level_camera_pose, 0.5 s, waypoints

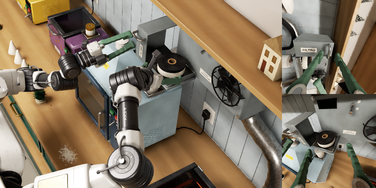R 126 1124 1252, 43 52 74, 86 0 -50, 124. L 4 1090 1399, 89 -24 38, -19 -97 -16, 42. Camera 1650, 3 70 71, 100 -4 0
R532781563543552574586500450124 L501772600589476538481403484042

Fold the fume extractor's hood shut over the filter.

R534781533543553573586500450124 L504772601
